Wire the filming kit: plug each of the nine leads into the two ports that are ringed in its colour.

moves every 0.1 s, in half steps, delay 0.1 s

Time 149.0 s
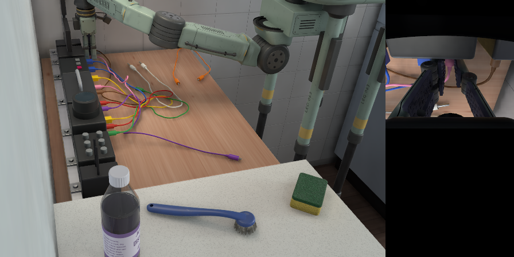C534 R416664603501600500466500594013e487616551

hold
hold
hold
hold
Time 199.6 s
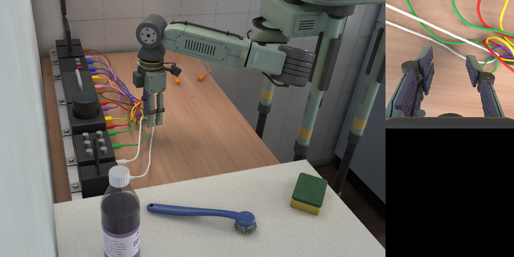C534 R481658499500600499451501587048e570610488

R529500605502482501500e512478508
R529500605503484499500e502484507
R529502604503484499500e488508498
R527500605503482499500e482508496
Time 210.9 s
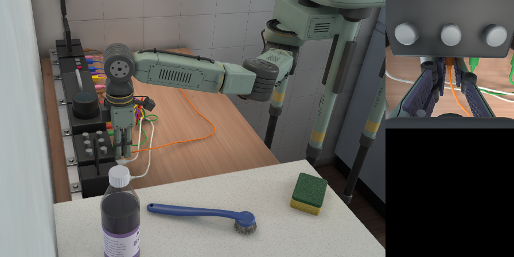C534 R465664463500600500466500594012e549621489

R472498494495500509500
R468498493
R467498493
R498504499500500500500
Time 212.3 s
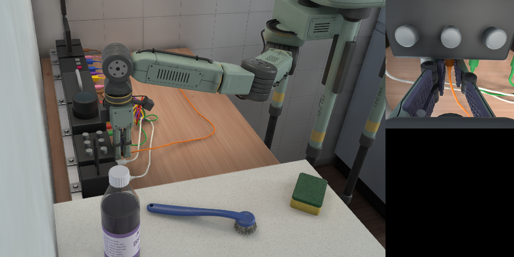C534 R464664462501600500465500594012e548622489

R499500502501500503535
R504486506
R514468514
R528460535
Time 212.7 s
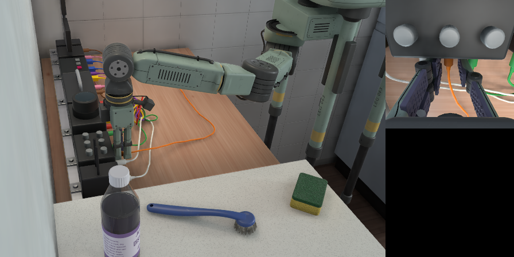C534 R465663463500600500465500594028e549621489

R541464559500502500500e553478487
R553478578501510498500e563484484
R557492590501518498500e563494484
R556500594503526499500e565486489
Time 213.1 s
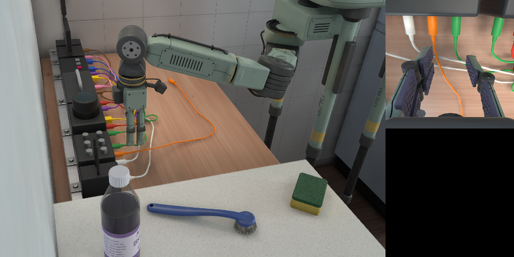C534 R472656474500600500468500595048e559618486

R555504591503532499500e561474496
R556504594503538499500e554482498
R555504596503538499500e544496496
R551502596503538499500e534506495
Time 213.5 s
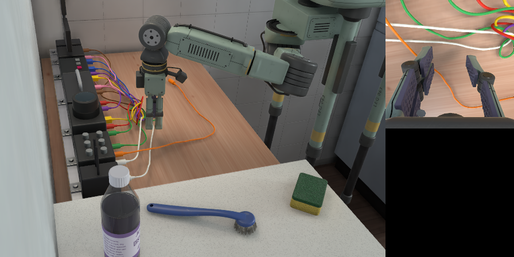C534 R484656493500600499490500599048e572614485

R547502597503538499500e520504497
R541502601503540499500e509502499
R534500603501538498500e494500500
R526502607501538498500e478500501
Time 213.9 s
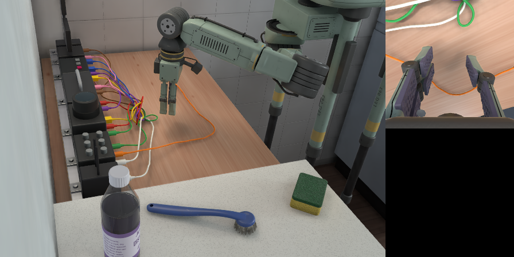C534 R494657514499600500517500599048e578614484

R517502608503538499500e465496505
R510504610503540499500e451496506
R503506611503540499500e435496511
R496506607502538501500e426494517
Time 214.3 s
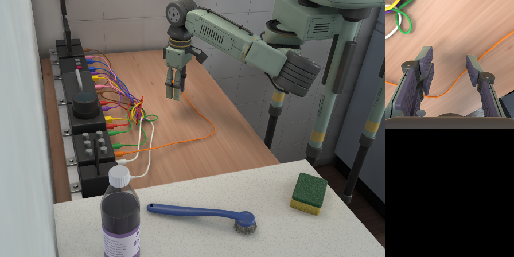C534 R498657537500600500544500590048e571613485

R491508609502538501500e416494523
R490508607500536500500e414490529
R491508605501534498500e411490537
R490506600503528499500e410502540
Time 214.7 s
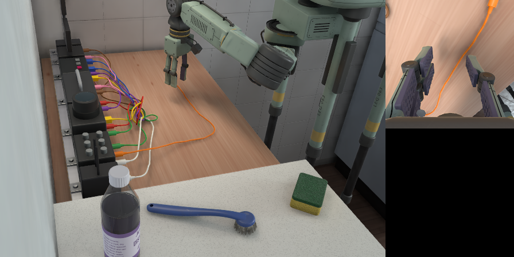C534 R497659557500600500564500577048e553611490

R490506594502520501500e413508542
R492506571502512501500e439500534
R496504547e464494525
R498502523
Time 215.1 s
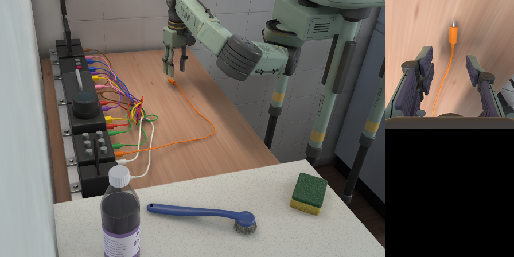C534 R495660579500600500578500563048e536611499

hold
hold
hold
hold
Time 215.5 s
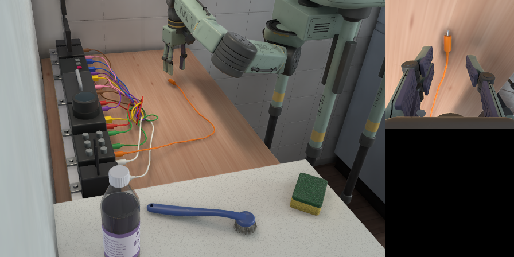C534 R495660582500600500578500563048e534610501

hold
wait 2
R501514498500502500484
R499530497
R496548499499502502500
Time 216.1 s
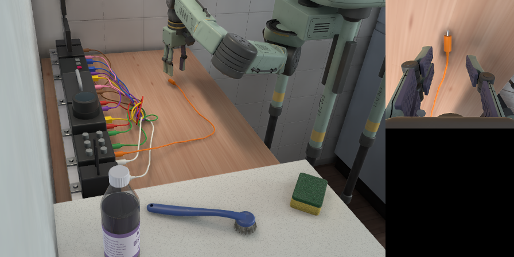C534 R495662581500600501578499562046e534611500

R496554499499502502500
R498544499500502500500
R500528500
R500514500
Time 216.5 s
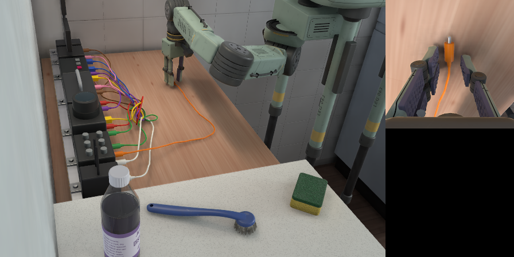C534 R494672581500600500579500561032e533616499

hold
hold
R500498500500500500469
hold
hold
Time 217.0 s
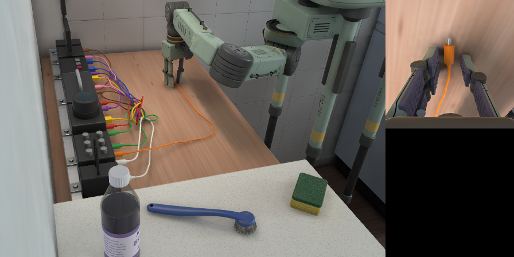C534 R494673581500600500579500561031e533617499

hold
hold
hold
hold
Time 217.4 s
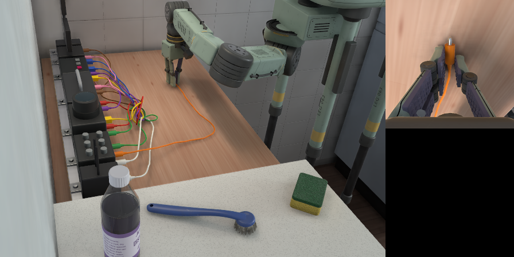C534 R494673581500600500579500561013e533617499

hold
hold
hold
hold
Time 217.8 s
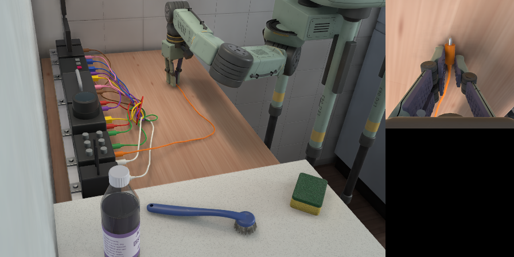C534 R494673581500600500579500561013e533617499

hold
R500484500e503486503
R499462497498498499500e504474506
R489440490498490499500e509466505
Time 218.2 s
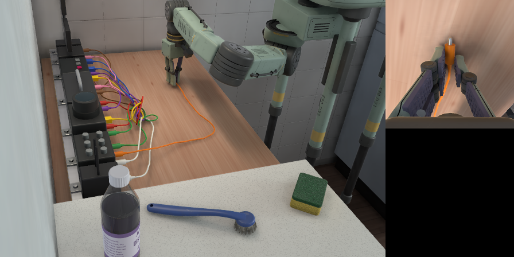C534 R494671581500600500579500561012e533616499

R478428479500478500500e516464503
R459436460500462500500e522468499
R443456446500448500500e522474497
R430478433500440500500e518482496
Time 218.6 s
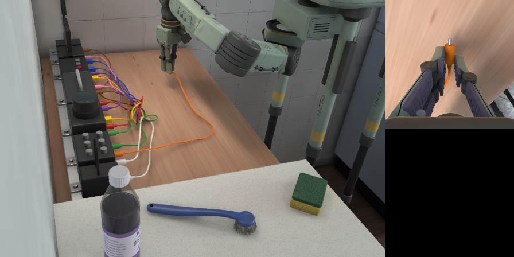C534 R490658576500600500569500573012e536609500

R426492427500438500500e513486498
R424500427499438502500e506492500
R422502426497436501500e501492504
R424502427497436501500e495492507
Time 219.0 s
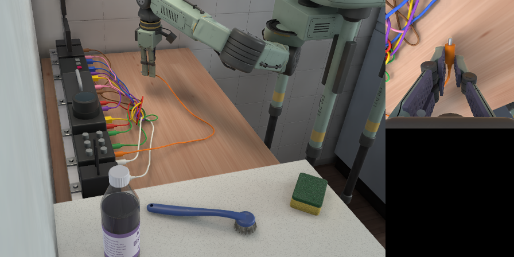C534 R473656560501600501525499597012e539606499

R423500424499436502500e488496509
R424502427499440502500e483498511
R425508429497444501500e476502515
R430520435497460501500e472514513
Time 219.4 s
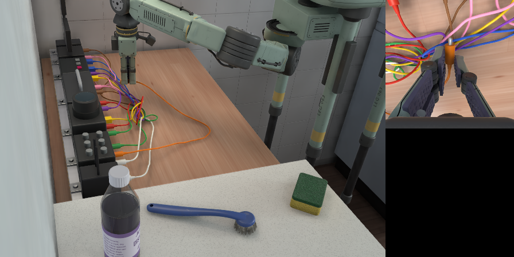C534 R457656544501600501480500598012e536606501

R438532447499480502500e471522511
R459536466
R477532486
R491520497497500501500
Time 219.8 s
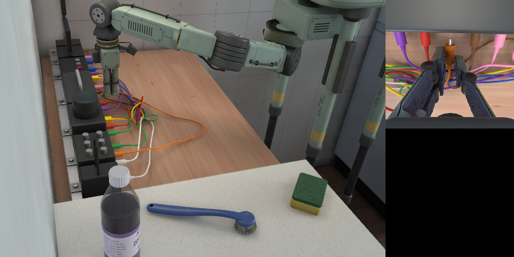C534 R446662534501600501466500594012e530609504

hold
hold
hold
R498500499
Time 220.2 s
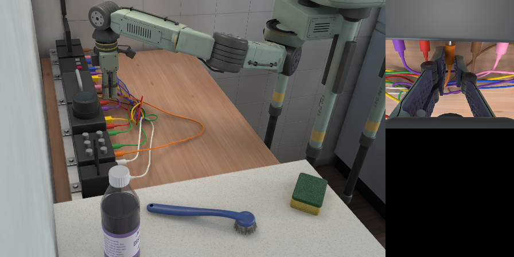C534 R445663534500600500465501594012e529610504

R494502500
R490502499501500503500
R488502498
R491500497500500500500
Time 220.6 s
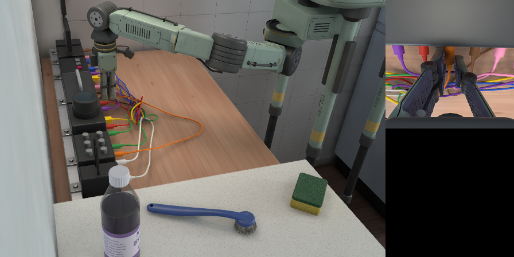C534 R444663534500600500466500594012e529611504

R491500497
R489500496
R487500495499500502500
R487500495499500504500
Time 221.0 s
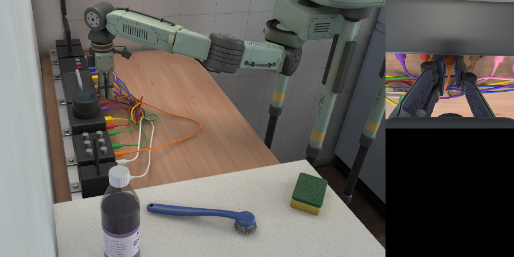C534 R442663533501600500465500594012e527612505

R486500493498500506500
R482500491497500508500
R482498491
R480498491497500508500
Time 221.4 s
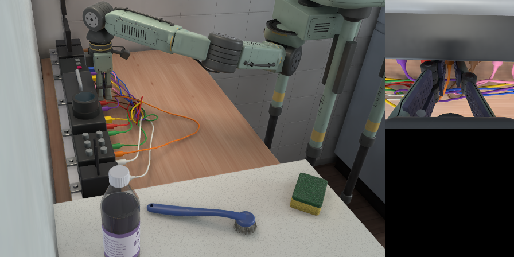C534 R441664533500600500466500594012e526612506

R477498488
R473498486499500510500
R469498485
R469498485
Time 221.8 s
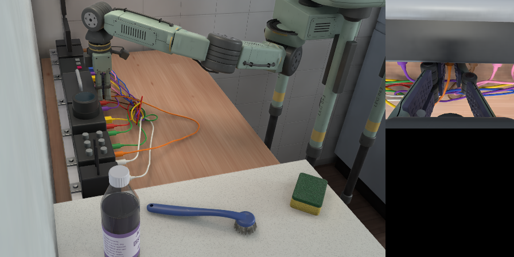C534 R440664533500600500466500594013e526612506

R498504499500500500500
hold
hold
hold
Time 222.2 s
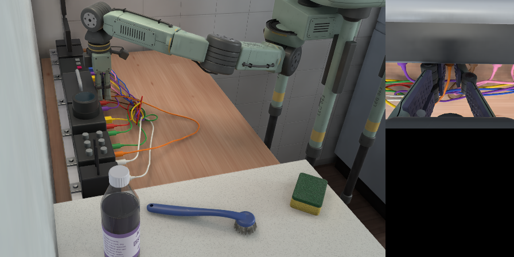C534 R440664533501600501466500594013e526613506

hold
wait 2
R500504500
hold
hold
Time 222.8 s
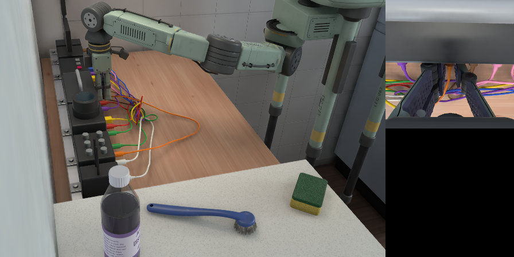C534 R440664533500600500466500594013e526613506

R500500500
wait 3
R500502500500500500510
R502500501500500500540
R508488503500500500540
R515472505500500500540
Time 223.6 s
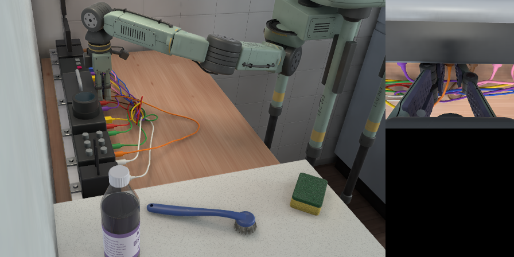C534 R440664533500600500466500594018e526613506

R533454509499500502535
R552448516
R569450522e549462481
R579458528501500498500e553464481
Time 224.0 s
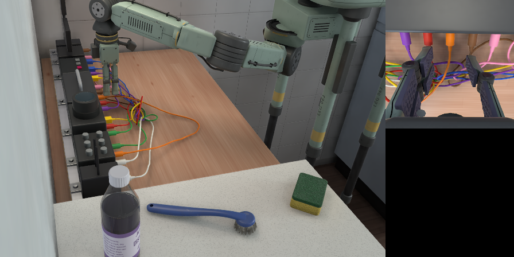C534 R447655535499600500466500594052e531609503

R580466526e553470481
R576472525
R557480518
R538488513
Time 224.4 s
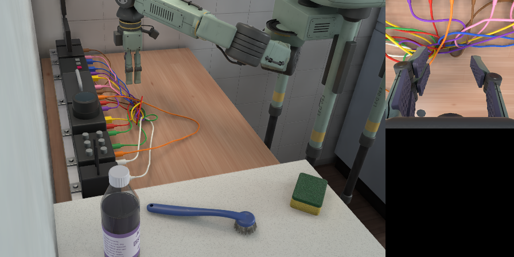C534 R461648539499600500466500594060e543602499

R519494507
hold
hold
hold
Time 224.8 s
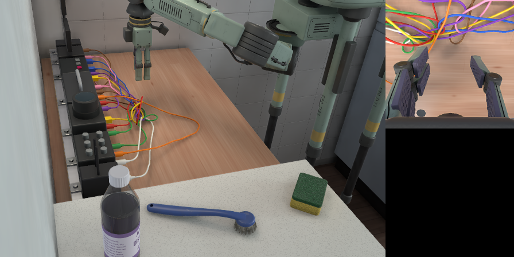C534 R468646542500600500466500594060e546601498

hold
hold
hold
hold
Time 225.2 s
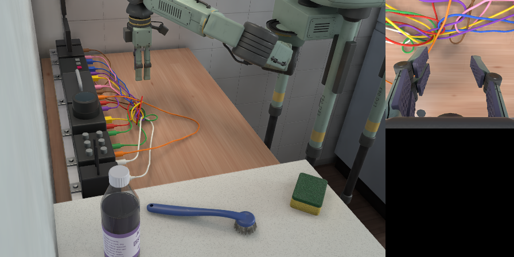C534 R468646542500600500466500594060e546601498

hold
hold
hold
hold
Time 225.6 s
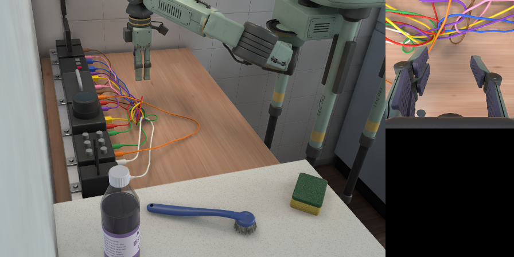C534 R468646542500600500466500594060e546601498

done
